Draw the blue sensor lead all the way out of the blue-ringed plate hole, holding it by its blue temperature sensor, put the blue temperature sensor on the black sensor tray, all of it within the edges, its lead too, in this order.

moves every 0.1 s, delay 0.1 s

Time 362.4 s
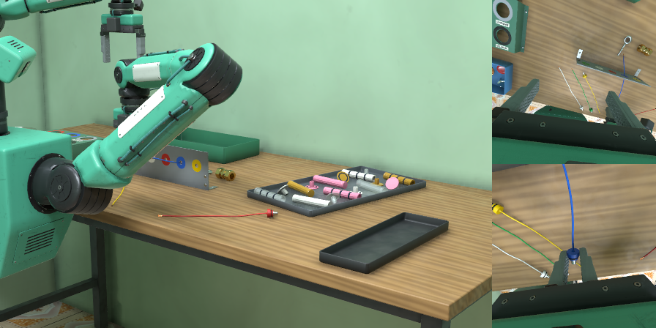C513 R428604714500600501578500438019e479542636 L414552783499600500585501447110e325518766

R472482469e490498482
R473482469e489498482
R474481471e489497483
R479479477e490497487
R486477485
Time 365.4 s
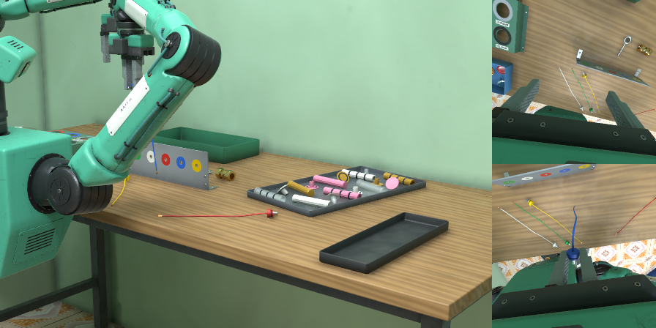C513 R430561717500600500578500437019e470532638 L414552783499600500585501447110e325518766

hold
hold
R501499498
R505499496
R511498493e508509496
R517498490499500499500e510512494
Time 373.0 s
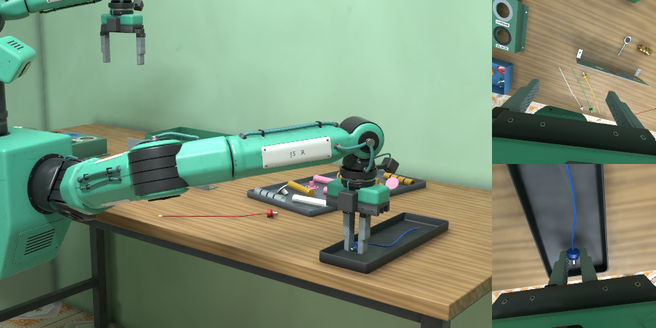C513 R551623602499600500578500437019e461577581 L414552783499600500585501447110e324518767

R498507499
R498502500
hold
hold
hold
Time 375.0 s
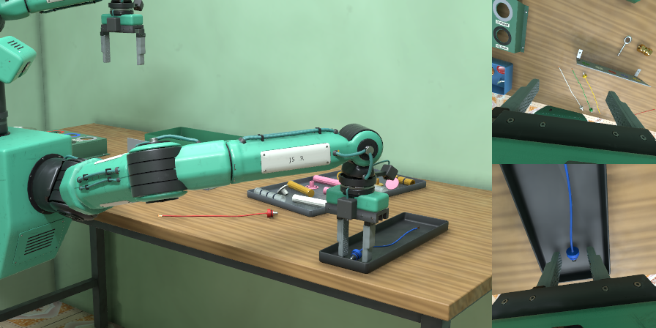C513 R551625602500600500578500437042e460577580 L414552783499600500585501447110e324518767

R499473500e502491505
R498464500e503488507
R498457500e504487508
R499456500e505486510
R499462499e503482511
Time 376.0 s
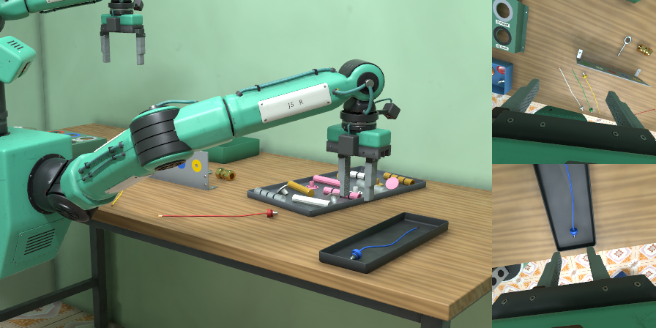C513 R551596602499600500578500437042e461564588 L414552783499600500585501447110e324518767

hold
hold
hold
hold
hold
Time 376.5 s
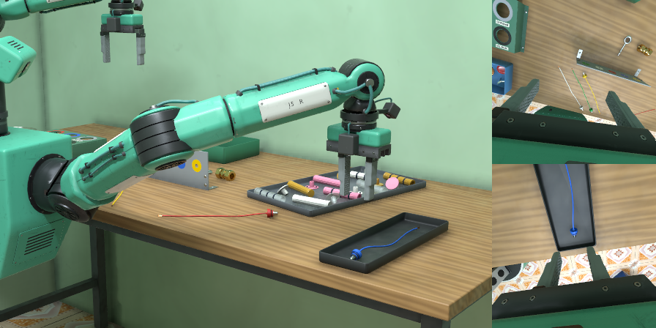C513 R551596602499600500578500437042e461564588 L414552783499600500585501447110e324518767

hold
hold
hold
hold
hold
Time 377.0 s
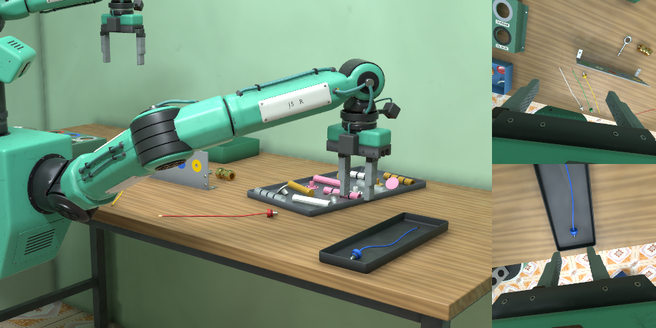C513 R551596602499600500578500437042e461564588 L414552783499600500585501447110e324518767

done
